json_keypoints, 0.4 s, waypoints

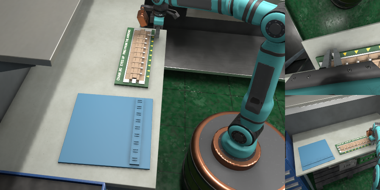R 495 -417 29, 0 0 -100, 16 99 0, 9. Camera 684 813 896, -7 -68 -73, -100 6 5
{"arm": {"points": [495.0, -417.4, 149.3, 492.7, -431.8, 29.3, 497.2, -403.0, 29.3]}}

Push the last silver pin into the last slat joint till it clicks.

{"arm": {"points": [510.6, -420.6, 150.3, 508.0, -430.3, 30.3, 510.9, -410.4, 30.3]}}
